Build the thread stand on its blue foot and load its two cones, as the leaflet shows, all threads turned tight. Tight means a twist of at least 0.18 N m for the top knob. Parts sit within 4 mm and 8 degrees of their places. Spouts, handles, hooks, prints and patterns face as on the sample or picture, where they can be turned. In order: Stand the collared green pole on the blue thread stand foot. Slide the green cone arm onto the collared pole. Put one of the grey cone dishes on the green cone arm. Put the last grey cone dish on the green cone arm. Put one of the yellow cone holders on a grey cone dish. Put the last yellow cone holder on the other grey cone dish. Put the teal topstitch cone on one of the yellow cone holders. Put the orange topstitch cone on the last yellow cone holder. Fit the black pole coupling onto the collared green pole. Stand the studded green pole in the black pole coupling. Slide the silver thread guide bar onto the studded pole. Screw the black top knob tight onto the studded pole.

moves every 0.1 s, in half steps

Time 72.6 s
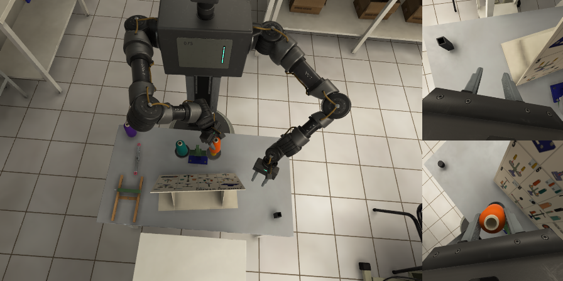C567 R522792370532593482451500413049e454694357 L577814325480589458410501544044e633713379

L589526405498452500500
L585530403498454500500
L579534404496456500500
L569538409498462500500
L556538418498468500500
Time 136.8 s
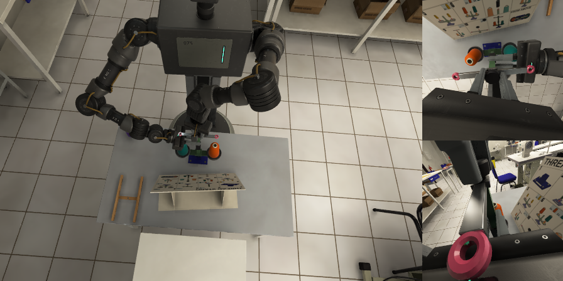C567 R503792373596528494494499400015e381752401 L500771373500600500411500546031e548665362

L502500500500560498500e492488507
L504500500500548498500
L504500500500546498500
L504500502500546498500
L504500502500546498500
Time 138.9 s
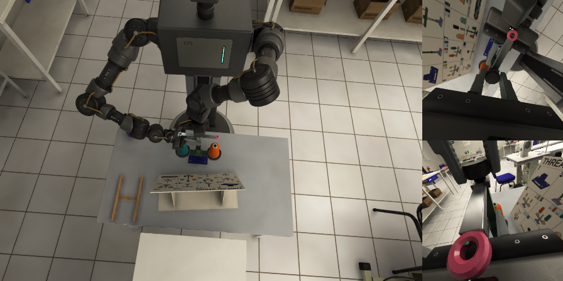C567 R503792372596528492492500400015e381752402 L499771373500600500488500599031e546661364

hold
R500500502500498500531 L502500500500502500515
hold
hold
hold
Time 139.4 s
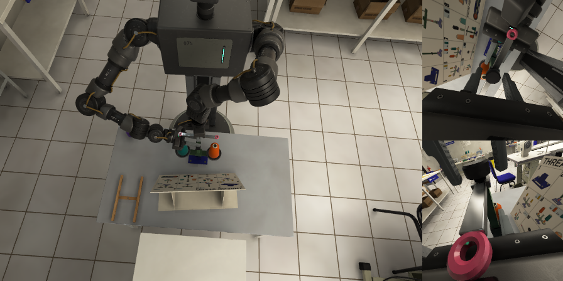C567 R503792373596528493492500400026e381752402 L500771373500600500489500599046e546661364

hold
hold
L500498500
R490498501 L500488502
R476496502 L500474502e505474510
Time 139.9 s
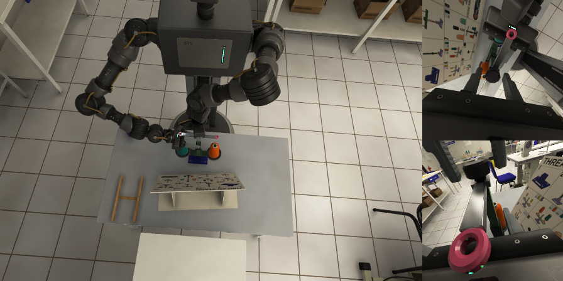C567 R502792373596528493493500400046e380752402 L500770373500600500489500599046e546660364

R452492504 L508458503e513460515
R434488505 L519448509
R418490506 L540446519
R408492507 L560452528
R404496507 L577462534
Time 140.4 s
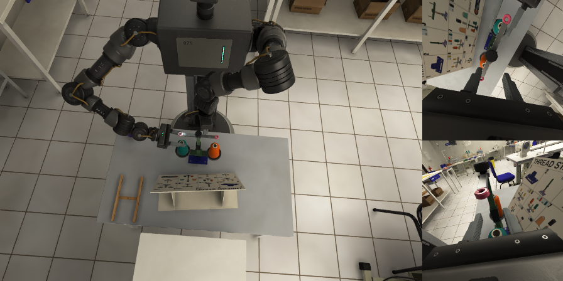C567 R482789374596528493493500400046e369744409 L509757377500600500489500599046e555649368

R408498507 L585472536
R422500506 L577482532
R436500505 L562488525e549480510
R458500503 L541494517
R476500502 L523496510
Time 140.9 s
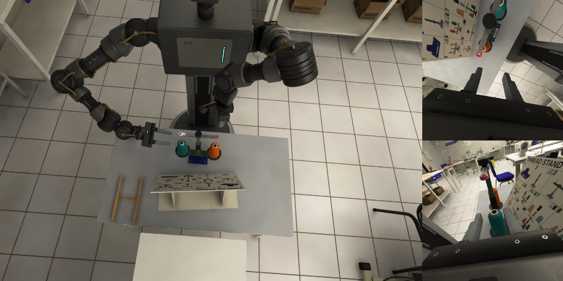C567 R467789375596528493493500400046e360735418 L524754383500600500489500599046e569643370

R488500501 L510500505
L504500502
hold
hold
hold
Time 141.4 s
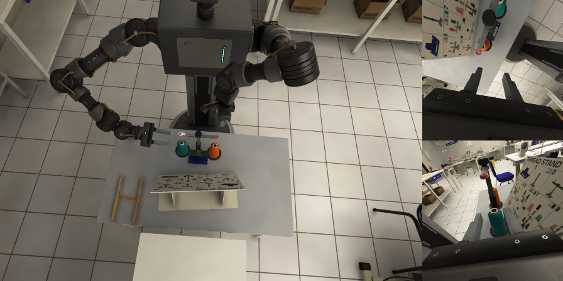C567 R465789375596528493493500400046e359734419 L525754384500600500489500599046e570643370

hold
hold
hold
hold
hold
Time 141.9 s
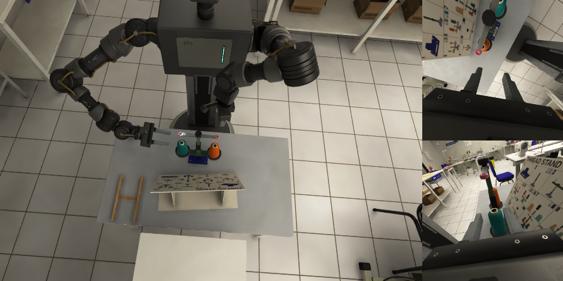C567 R465789375596528493493500400046e359734419 L525754384500600500489500599046e570643370

done
